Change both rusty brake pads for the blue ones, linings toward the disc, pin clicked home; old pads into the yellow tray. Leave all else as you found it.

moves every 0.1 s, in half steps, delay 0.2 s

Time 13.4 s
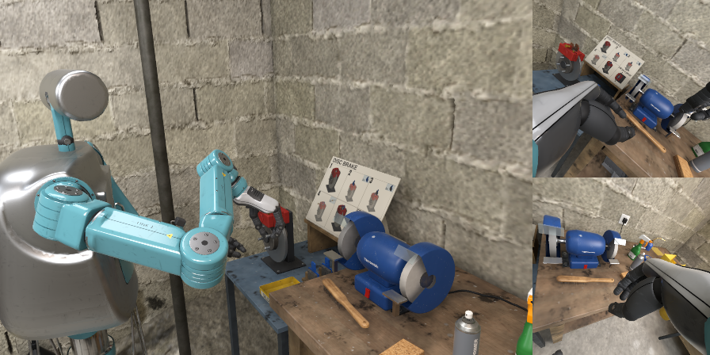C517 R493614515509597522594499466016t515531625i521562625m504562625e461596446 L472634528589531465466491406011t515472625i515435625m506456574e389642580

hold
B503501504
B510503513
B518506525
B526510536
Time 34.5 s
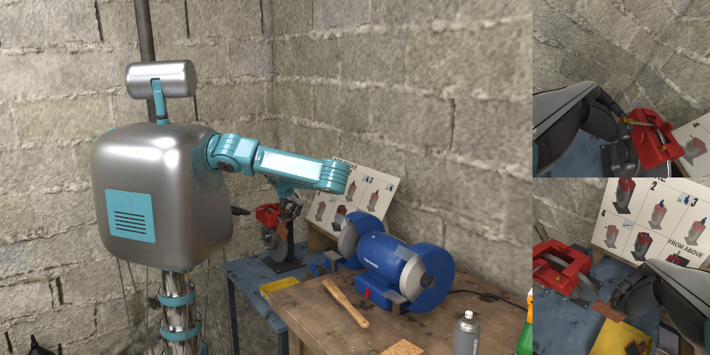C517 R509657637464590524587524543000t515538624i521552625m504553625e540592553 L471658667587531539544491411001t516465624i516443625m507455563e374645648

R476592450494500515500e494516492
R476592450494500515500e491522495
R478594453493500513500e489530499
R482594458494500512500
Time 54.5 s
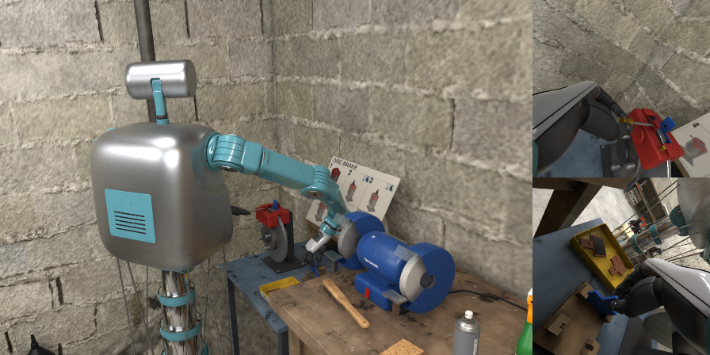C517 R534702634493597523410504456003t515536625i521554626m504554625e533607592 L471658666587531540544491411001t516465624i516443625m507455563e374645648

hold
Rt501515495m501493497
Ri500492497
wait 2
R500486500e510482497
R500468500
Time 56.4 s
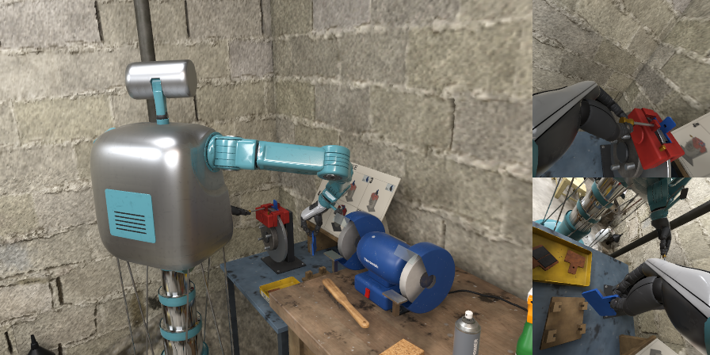C517 R534668634510597523404503526000t516539624i521554625m505554626e543583561 L471658666587531539544491411001t516465624i516443625m507455563e374645648

R495438504500558503500
R491442505500558503500
R486446508501558502500
R479450512501558502500
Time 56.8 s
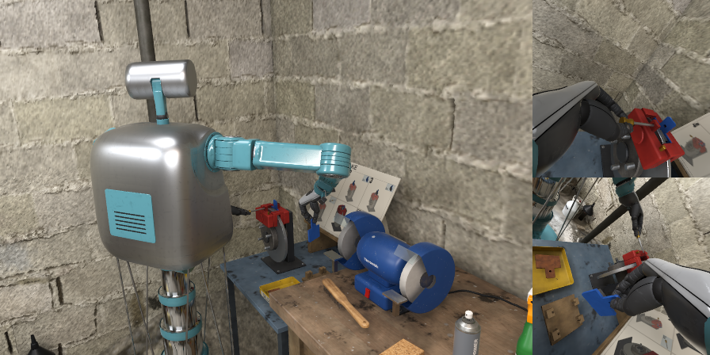C517 R534655634518597517423503563000t516539624i521554625m505554626e541578548 L471658666587531539544491411001t516465624i516443625m507455563e374645648

R473456514500558500500
R468460518500558500500
R462464523501558502500
R457468527501558502500t501514495m500492496
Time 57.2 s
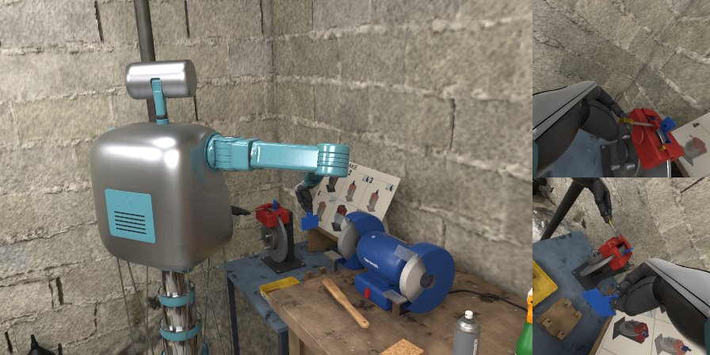C517 R530645636523597509455503589000t516539624i521554625m505554626e539576543 L471658666587531540544491411001t516465624i516443625m507455563e374645648

R453474530500560500500
R451476532502560499500e522498598
R451478534503558500500e516498616
R453480537503558500500e508494629
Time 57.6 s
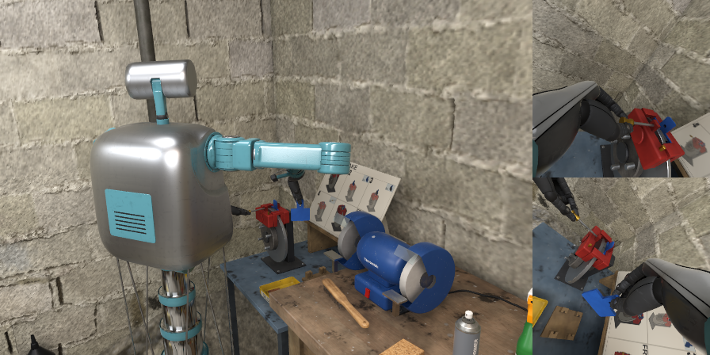C517 R521638640524597499495503600000t516539624i521554625m504553625e542577552 L471658666587531540544491411001t516465624i516443625m507455563e374645648

R456486541500558500500
R461488544500560500500
R465492549500560500500
R467494552502558499500
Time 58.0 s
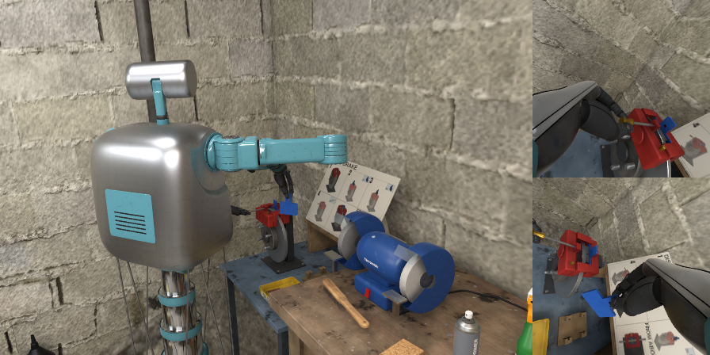C517 R511634648522597490537501593000t516539624i521554625m504553625e544576579 L471658666587531540544491411001t516465624i516443625m507455563e374645648

R470496555500556497500e452498616
R472498558499556498500e446478605
R472498564500552500500e439466597
R470500565502544499500e437462584
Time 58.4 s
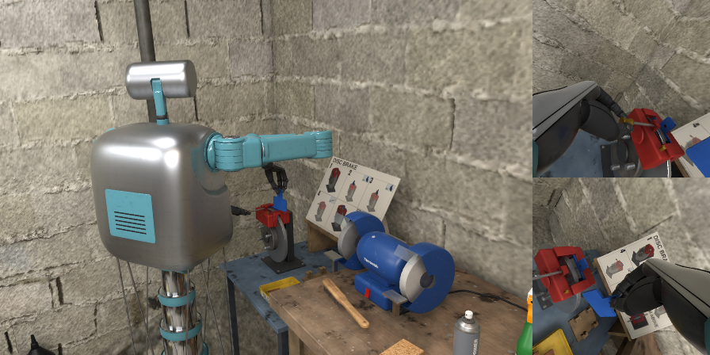C517 R504633658516597482572501569000t516539624i521554625m504553625e536577605 L471658666587531540544491411001t516465624i516443625m507455563e374645648

R467502567502526499500e435462572
R467502567e439464559
R478514546e458474537
R490520523e478490517
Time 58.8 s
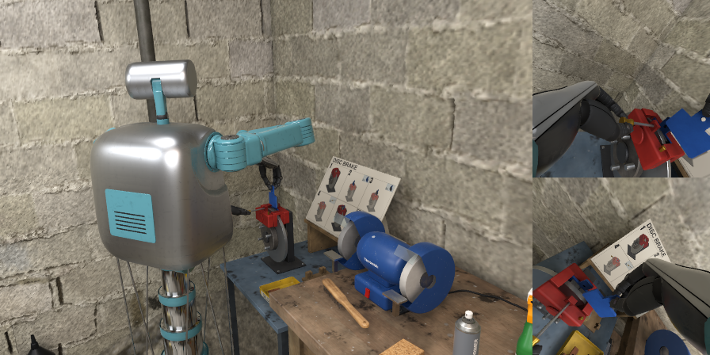C517 R497634672511597478590500544000t516539624i521554625m504553625e522570624 L471658667587531540544491411001t516465624i516443625m507455563e374645648

R498514507
R498508501
hold
hold
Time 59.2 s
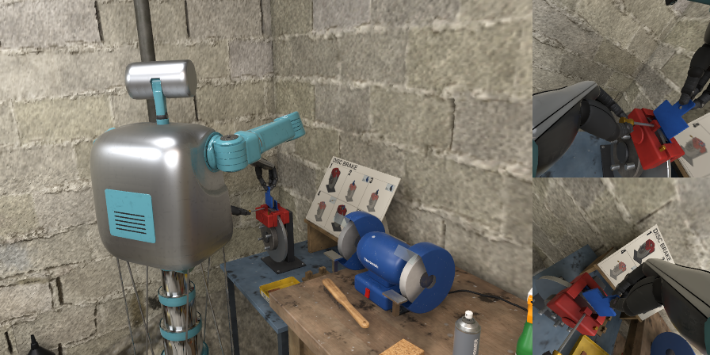C517 R494637678511597478590500544000t516539624i521554625m504553625e516567629 L471658666587531540544491411001t516465624i516443625m507455563e374645648

hold
R502500499498496501500
R502504499497490502500
R500506500495486504500
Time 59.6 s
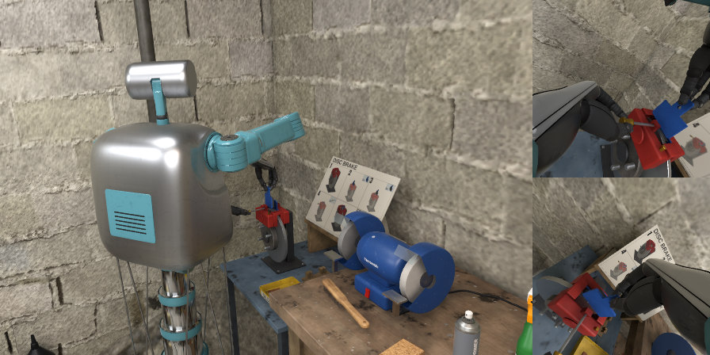C517 R494637679511597478590500544000t516539624i521554625m504553625e516568629 L471658666587531540544491411001t516465624i516443625m507455563e374645648

R500506500495486504500
R500506500497492502500
R500508500498496501500
R500510500 Lt500485495
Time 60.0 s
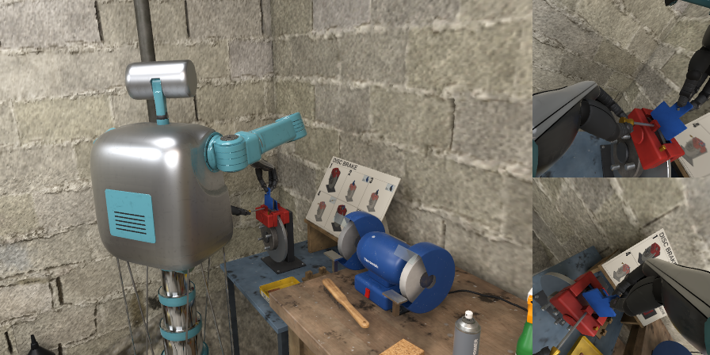C517 R494639679510597476586503551000t516539624i521554625m504553625e517568628 L471658666587531540544491411001t516465624i516443625m507455563e374645648

R499510498
R496508498
R492506496
R491504495
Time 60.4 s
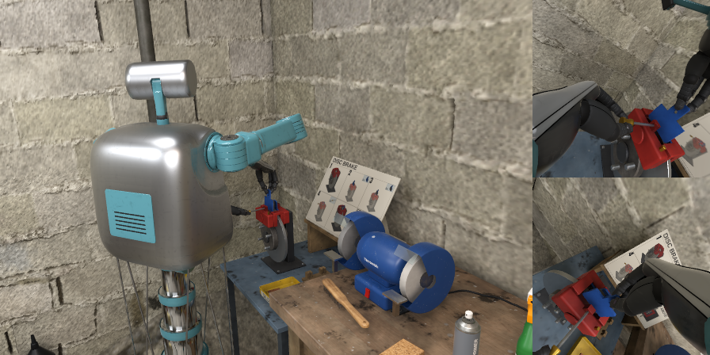C517 R494641678510596476585504553000t516539624i521554625m504553625e517569628 L471658667587531540544491411001t515464624i516443625m507455563e374645648

R491502495
R493504498t499514495i499492497m501492495
R494506499
R497508500
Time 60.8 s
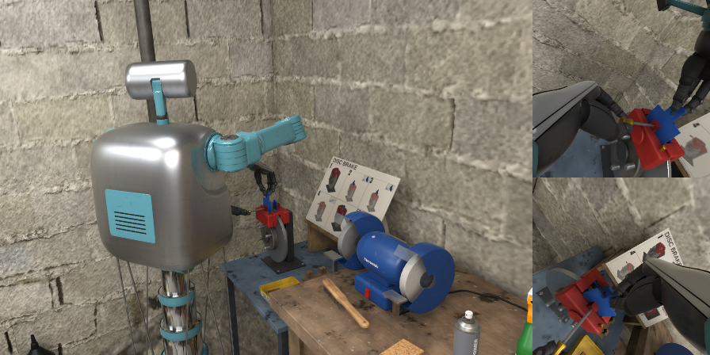C517 R492642678510596476585504553000t516539624i521554625m504553625e517570628 L471658667587531540544491411001t515464624i516443625m507455563e374645648

R499510498
R502510499
R500510500
R500510500
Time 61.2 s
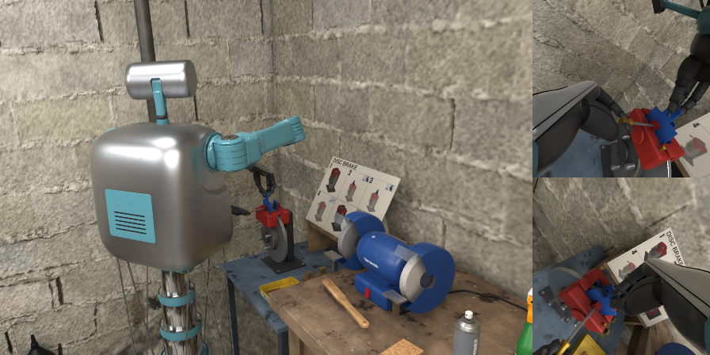C517 R492644677510596476585504553000t516539625i521554625m505552625e516571629 L471658667587531540544491411001t515464624i516443625m507455563e374645648

R500510500
R500510500
R500510500 Lt502485495
R499510498
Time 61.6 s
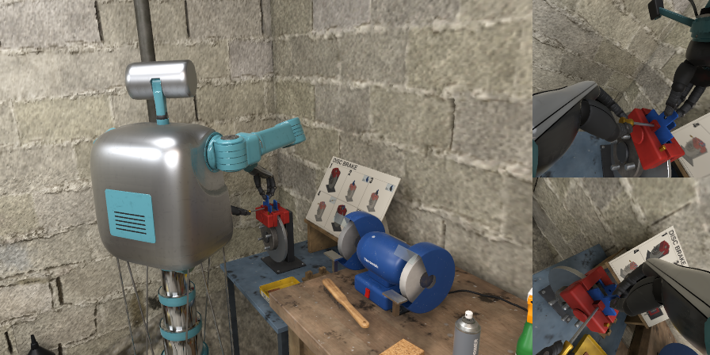C517 R492646677510596476585504553000t516539625i521554625m505552625e516573629 L471658667587531540544491411001t515464624i516443625m507455563e374645648

R499510498
R500510500
R500510500
R500510500
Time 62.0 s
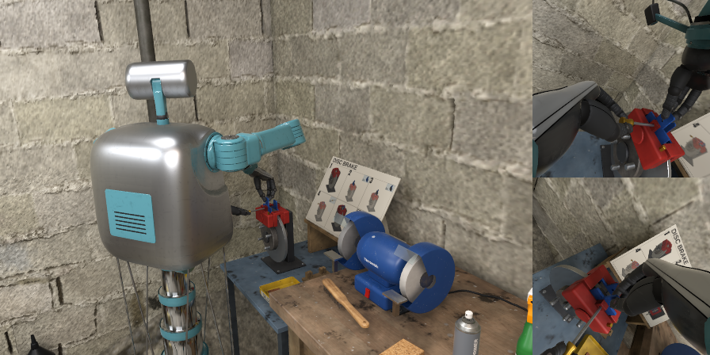C517 R492649677510596476585504553000t516539625i521554625m505553625e516574629 L471658667587531540544491411001t515464624i516443625m507455563e374645648

R500510500
R500510500
R499510498e497500502
R499510498
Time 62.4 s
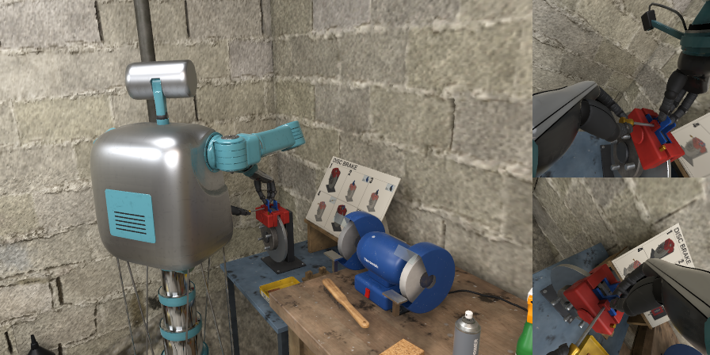C517 R492651677510597476585504553000t516539625i521554625m505553625e515576629 L471658667587531540544491411001t515464624i516443625m507455563e374645648

R500508500
hold
R500498500
hold
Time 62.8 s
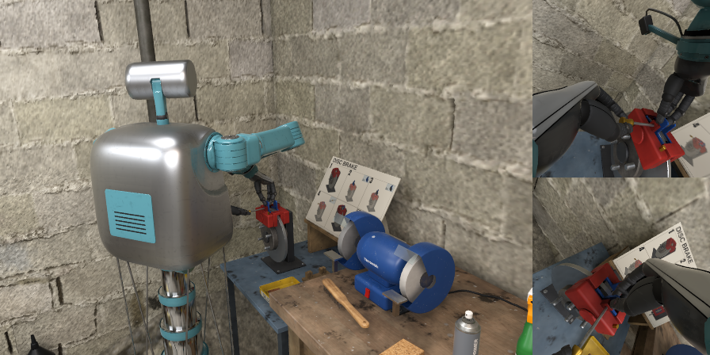C517 R492653678510597476585504553000t515539624i521554625m505553625e515576630 L470658666587531540544491411001t515464624i516443625m507455563e374645648

hold
R499500498
hold
hold
R499498498t500512496i500493498m500493497
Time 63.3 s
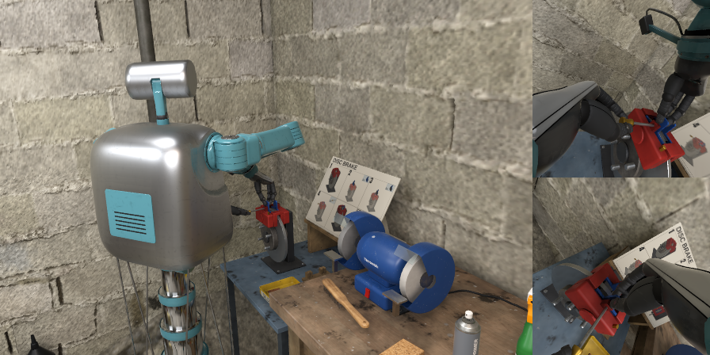C517 R492653678510597476585504553000t515539624i521554625m505553625e515576630 L471658666587531540544491411001t515464624i516443625m507455563e374645648

R500496497t500506499i500497499m500497499
R500488497t500499500i500500499m500501500
R499478498i499501500
R498462501t500498499i500502499m500502499
R500454500t500498500i500502500m500502500
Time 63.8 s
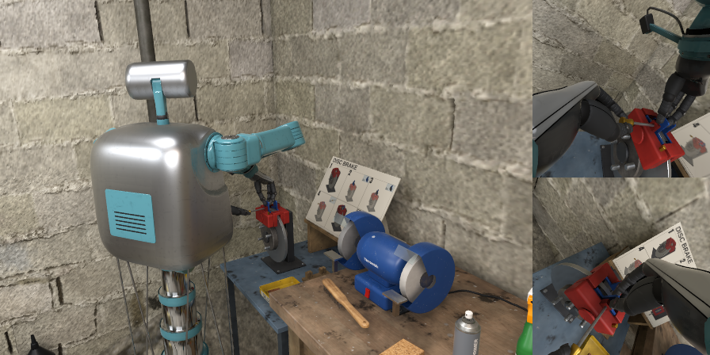C517 R492652677510596476585504553002t516538625i521555625m505554626e515576630 L471658667587531540544491411001t515464624i516443625m507455563e374645648

R500458500t500494500i500506500m500507500
R500470500t499492500i500508500m500509500
R500484500i500506500
Rm499505501
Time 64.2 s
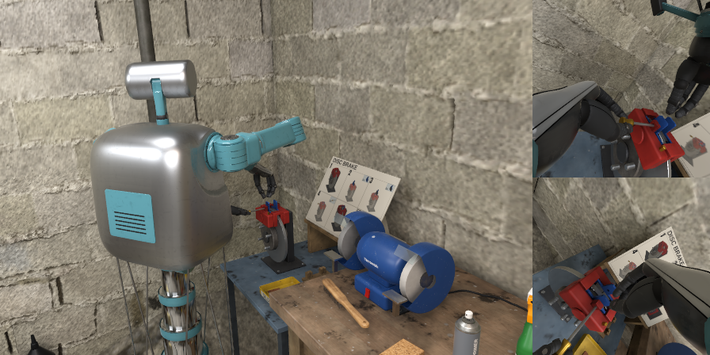C517 R492643677510597476585504553007t516535625i521558625m505556625e516571629 L471658666587531540544491411001t515464624i516443625m507455563e374645648

Rt500499500
Lt503485495
hold
R500500500
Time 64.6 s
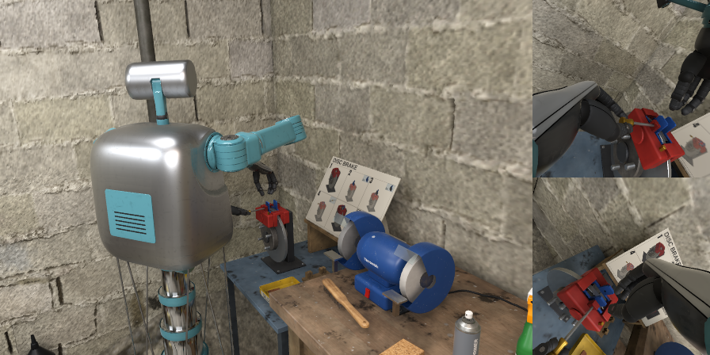C517 R492641677510597476585504553020t515529624i521564625m504564626e517570628 L471658666587531540544491411001t515464624i516443625m507455563e374645648

R501500502
hold
hold
hold
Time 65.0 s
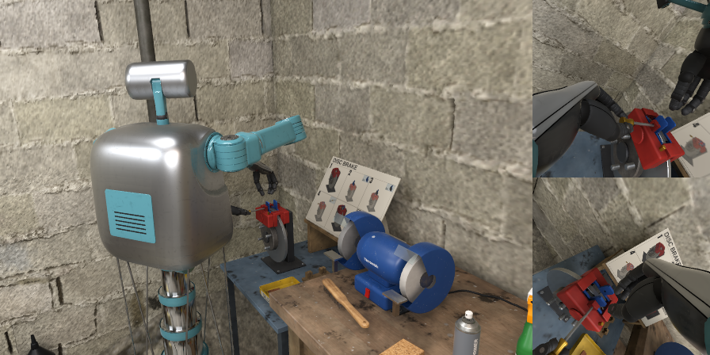C517 R492641677510596476585504553020t515529624i521564625m504565626e517570628 L471658666587531539544491411001t516465624i516443625m507455563e374645648

hold
L504500502
hold
L505500503
L505500503
L505500503
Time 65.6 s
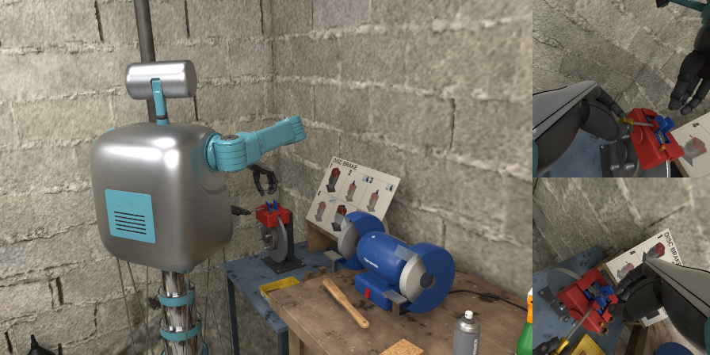C517 R492641677510596476585504553020t515529624i521564625m504565626e517570628 L471658667587531539544491411001t516465624i516443625m507455563e374645648

L505500503
L508500504
L510500503
L510500503
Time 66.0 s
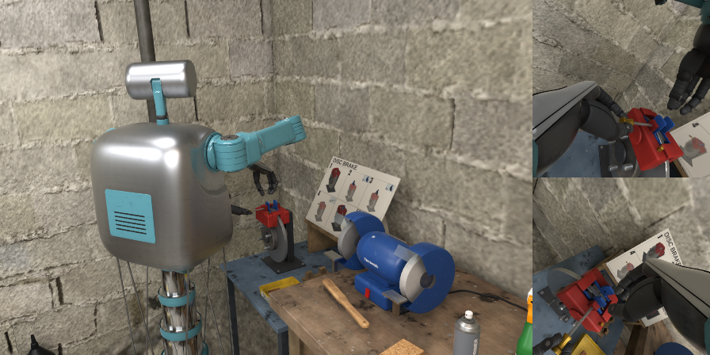C517 R492641677510596476585504553020t515529624i521564625m504565626e517570628 L472658668587531539544491411001t516465624i516443625m507455563e375645648

L508500504
L509498505
L509498505
L509500505
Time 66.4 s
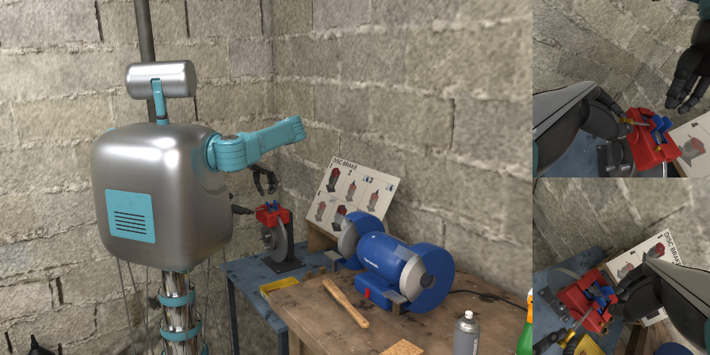C517 R492641677510596476585504553020t515529624i521564625m504565626e517570628 L474658668587531540544491411001t516465624i516443625m507455563e376645648

L508500504
L511500504
L511500504
L500500500
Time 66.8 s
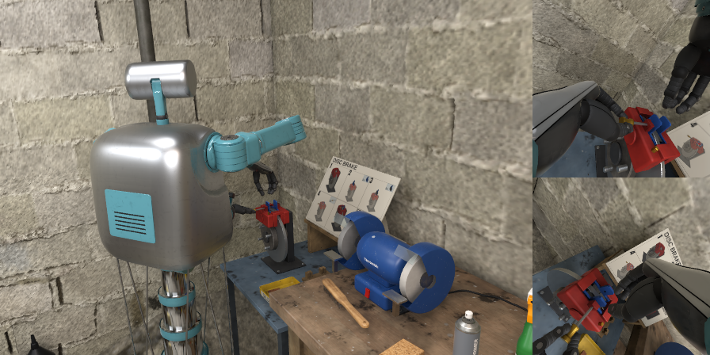C517 R492641677510596476585504553020t515529624i521564625m504565626e517570628 L476658669587531540544491411001t516465624i516443625m507455563e378644648

hold
hold
hold
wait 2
Lt500487496i502512496
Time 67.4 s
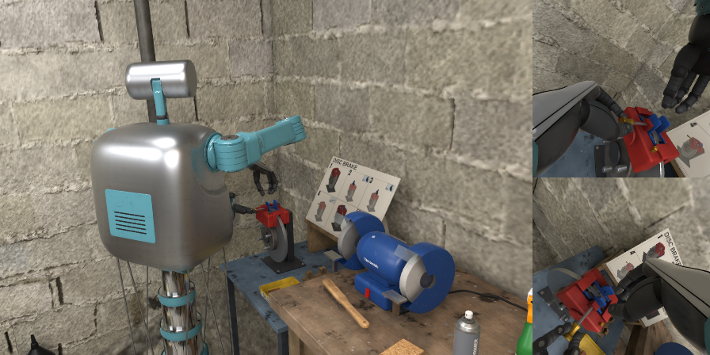C517 R492641677510596476585504553020t515529624i521564625m504565626e517570628 L476658669587531539544491411001t516465624i516442625m507455563e378644648

Lt500495498i501505498
Lt500501500i500499500
hold
Lt500502500i499499500
Lt500502500i499498500
Lt500505500i499496500m500500501
Lt500507500i500492500m500499503
Li500494500m500501506
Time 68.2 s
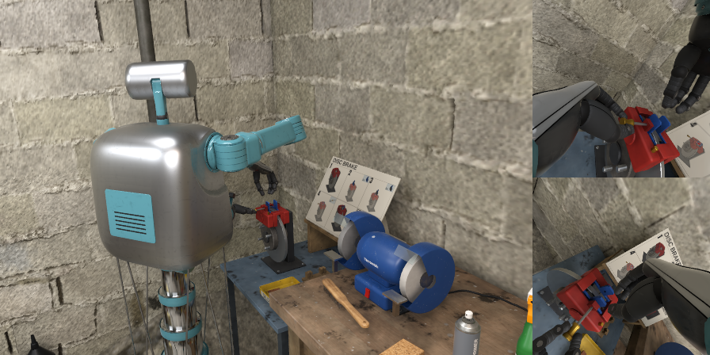C517 R492641677510596476585504553020t515529624i521564625m504565626e517570628 L476658669587531539544491411005t516468625i516440625m507455563e378644648

Lt499503500i500496500m500503506
Lm500502506
L492500496m499499504
L481500489m499499504
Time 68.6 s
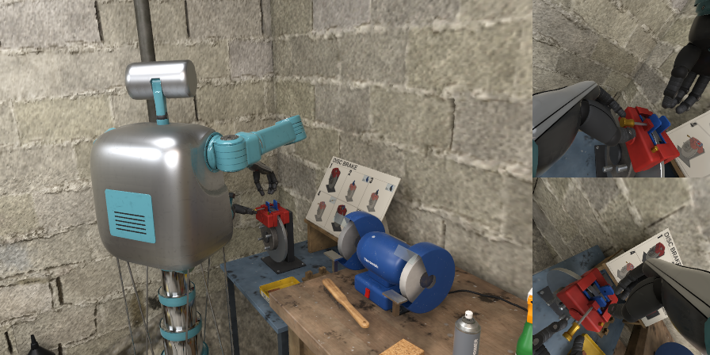C517 R492641677510596476585504553020t515529624i521564625m504565626e517570628 L476658669587531539544491411014t516474625i515433625m507457569e378644648

L479500481m500500502
L484498474m500500502
L495498471m500500501
L506498472m500500501
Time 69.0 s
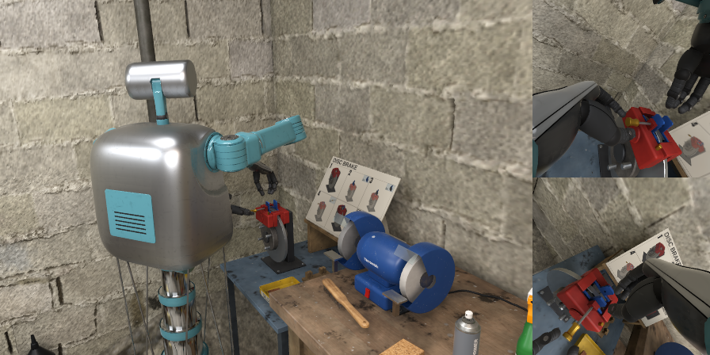C517 R492641677510596476585504553020t515529624i521564625m504565626e517570628 L473658666587531539544491411014t515474625i515433625m506456573e376645647

L509498483
hold
hold
hold
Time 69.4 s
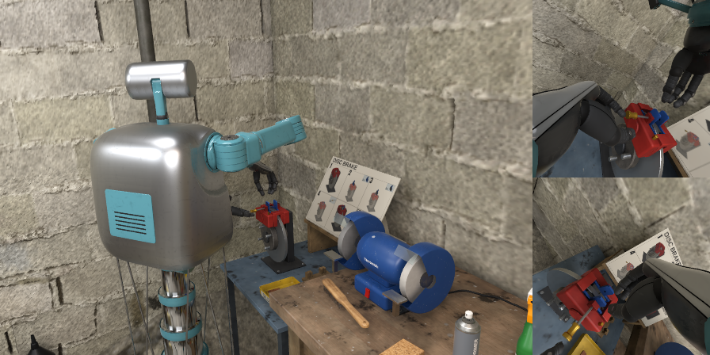C517 R492641677510596476585504553020t515529624i521564625m504565626e517570628 L473658662587531539544491411014t515474625i515433625m506457574e376646644

hold
hold
hold
L498502501
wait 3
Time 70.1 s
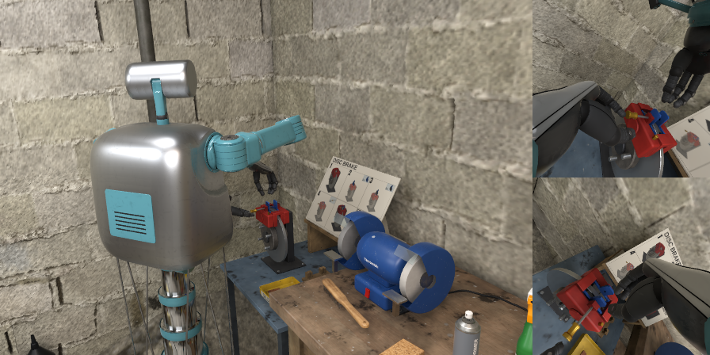C517 R492641677510596476585504553020t515529624i521564625m504565626e517570628 L473658662587531539544491411014t515474625i515433625m506457574e376646644

L503500500
L507498502
L510498503
L510500503
L511500504
L514498504
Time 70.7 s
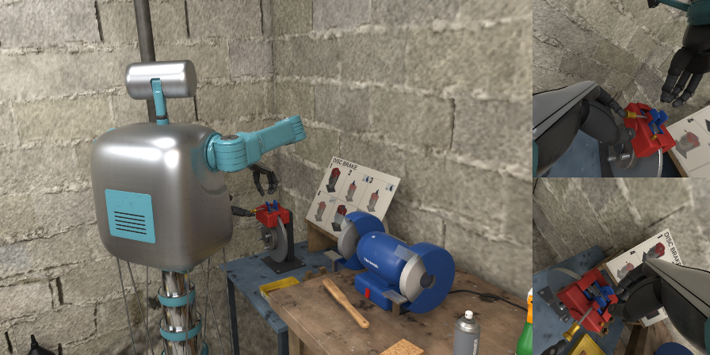C517 R492641677510596476585504553020t515529624i521564625m504565626e517570628 L474658662587531539544491411014t515474625i515433625m506457574e377646644

L515498506
L515500506i500499501
L518500506e515494509
L520500509i500498501
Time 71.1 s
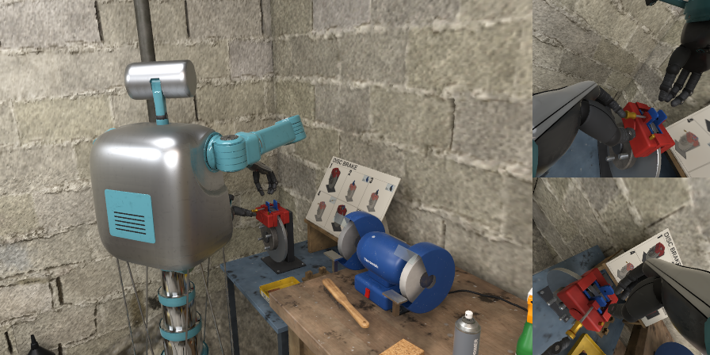C517 R492641677510596476585504553020t515529624i521564625m504565626e517570628 L475658663586531540544491411014t515474625i515434625m506457574e379645643

L524500511i500497501
L522500511
L519500508i500497501
L519500508i500497501
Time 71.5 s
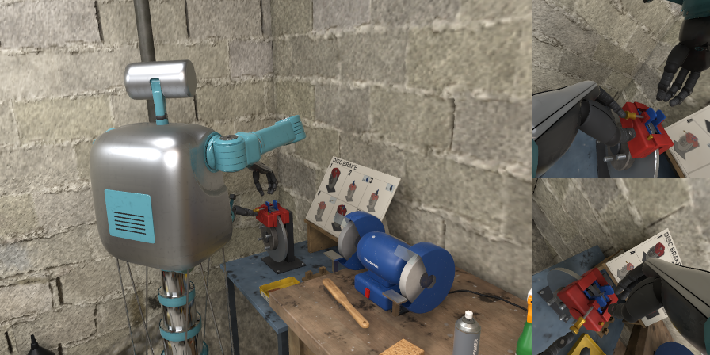C517 R492641677510596476585504553020t515529624i521564625m504565626e517570628 L477658664586531540545491411013t515474625i515434625m506457574e381645644

L520500509i500497501
L520500509i500497501
L520500509
L519502508
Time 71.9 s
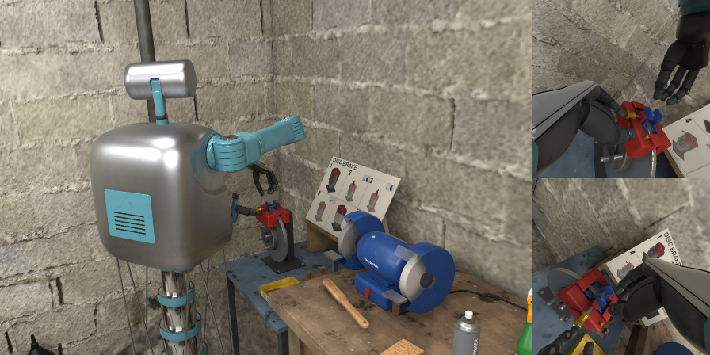C517 R492641677510596476585504553020t515529624i521564625m504565626e517570628 L479658664586531540545491411014t515474625i515433625m506457574e382644644

L519502508i500497500
L519502508
L520500509
L520500509
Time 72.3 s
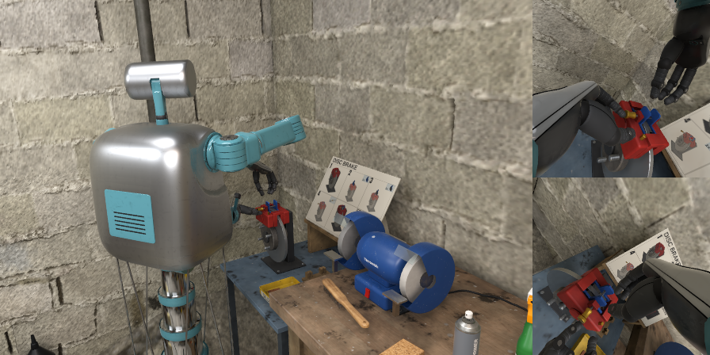C517 R492641677510596476585504553020t515529624i521564625m504565626e517570628 L481658665586531540545492411014t515474625i515433626m506457574e384644644

L520502509
L517502509i500498501
L522502511
L527500512e518490513
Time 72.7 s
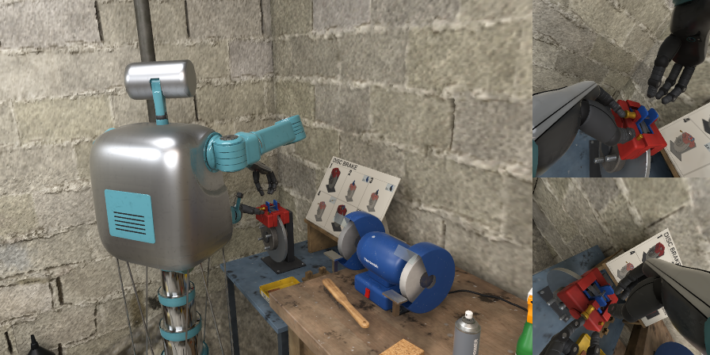C517 R491641677511596476585504553020t515529624i521564625m504565626e517570628 L483658666586531541545492411014t515474625i515433625m506456574e386643644

L504502502500500500500e498500501
L506502501500502500500
L505502503i501497501
hold
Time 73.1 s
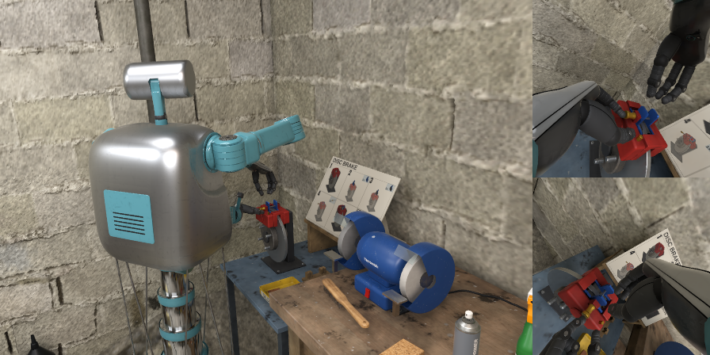C517 R491641677511596476585504553020t515529624i521564625m504565626e517570628 L483657666586531541546492412014t515474625i515433625m506456574e386643644

hold
Li500498501
L507500502500504500500
Le506492523
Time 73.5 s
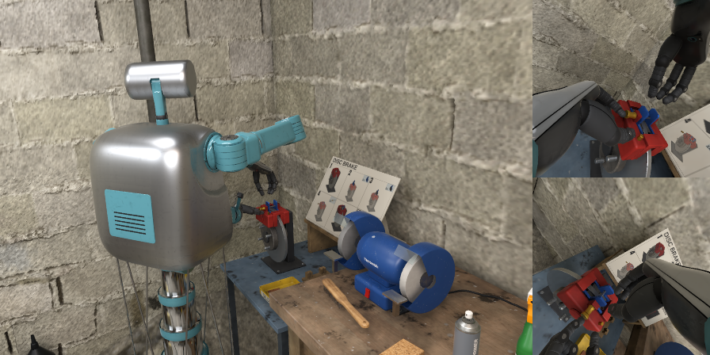C517 R492641677510596476585504553020t515529624i521564625m504565626e517570628 L483658666586531541546492411014t515474625i515432626m506456574e386643644

Le514482540
Li500499500e519476546
R503500500t500498500i500502501m500502500 Lt500501500e516480536
R508492494t500492500i500508501m500508500 L505500503t500506500i500492500
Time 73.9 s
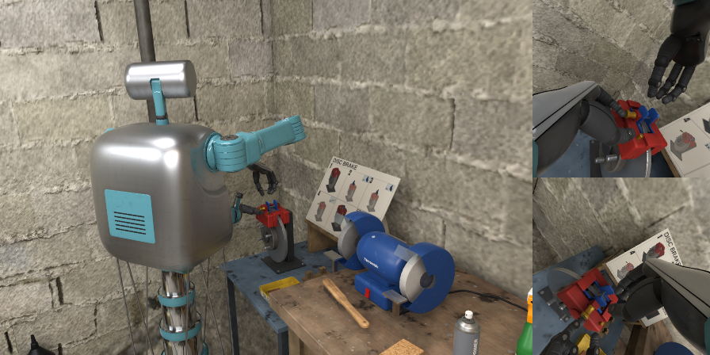C517 R492641677510596476585504553020t515529624i521564625m504565626e517570628 L483658666586531540545492411015t515474625i515431626m506456574e387642648

R514480486t500488500i500513500m500512499 L501498502t500509500i500488499
R526464474 L499486498i500486499
R537454463m500506500 L495472497i500489499e498494514
R550450450t500497500i500502500 L499450493502500506500i500499500e511488514
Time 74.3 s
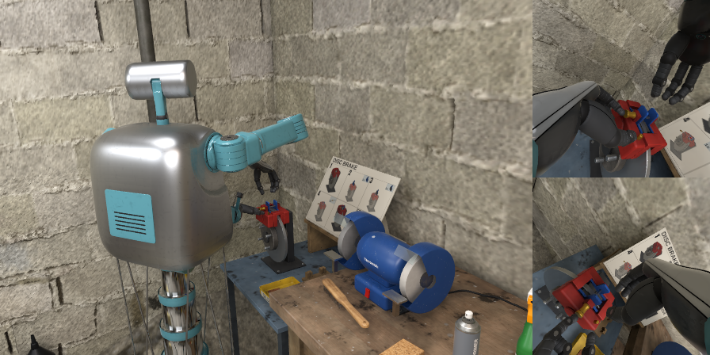C517 R494638675510597476585504553037t515521625i521573626m504573625e518569627 L483657666586531540545492411024t515480625i515424626m506456574e389640652

R559452443 L507432489505500516500t500501500i500504501e529482510
R561460441 L516420485509500524500e544476503
R556468448 L519422485510498528500i500503500e556466506
R543478461 L516436488507498522500e553466506
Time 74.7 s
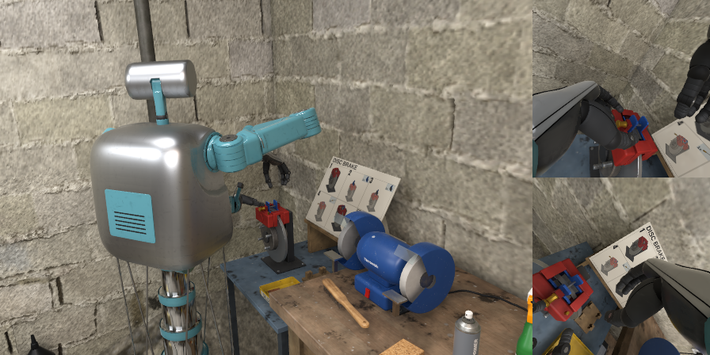C517 R505628665510597476585504553045t515517624i521577625m504577625e528563615 L483646664584537541545497411029t515483625i515421626m506456574e391637654

R528486475 L511456491507498515500e542468510
R514492489 L506478495503500507500e525480508
R505498496 L502492499
hold
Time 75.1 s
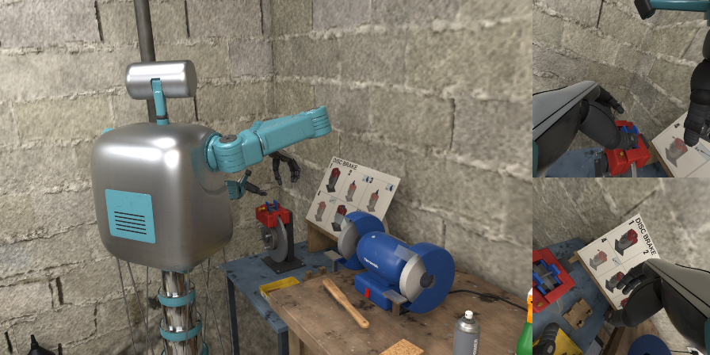C517 R513624657510597476585504553045t515517624i521577625m504577625e535560603 L486634662577546544545509411028t515483625i515423625m506456574e401631656

hold
hold
hold
hold
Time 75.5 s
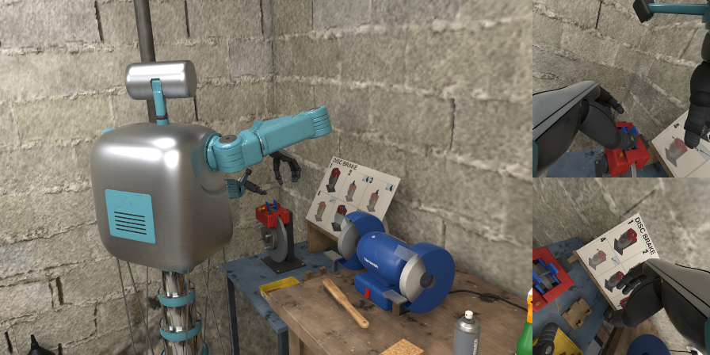C517 R513624657510596476585504553045t515517624i521577625m504577625e535560603 L486634662577546543545509411028t515483625i515423625m506456574e402630656

L500500500
hold
hold
hold
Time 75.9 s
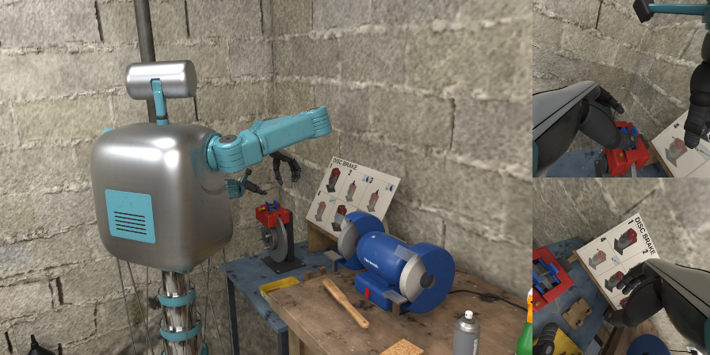C517 R513624657510596476585504553045t515517624i521577625m504577625e535560603 L486634662577546543545509411028t515483625i515423625m506456574e402630656

hold
hold
hold
hold
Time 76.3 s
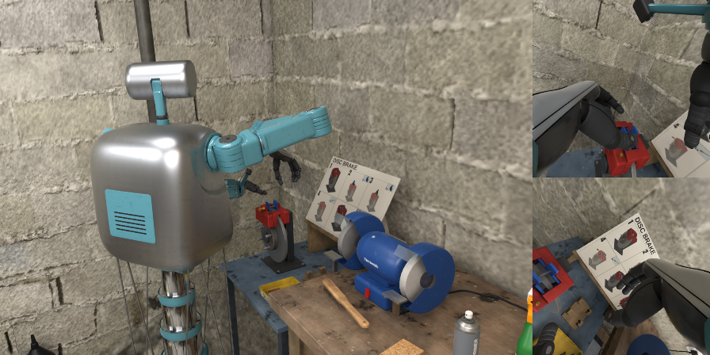C517 R513624657510596476585504553045t515517624i521577625m504577625e535560603 L486634662577546544545509411028t515483625i515423625m506456574e402630656

done
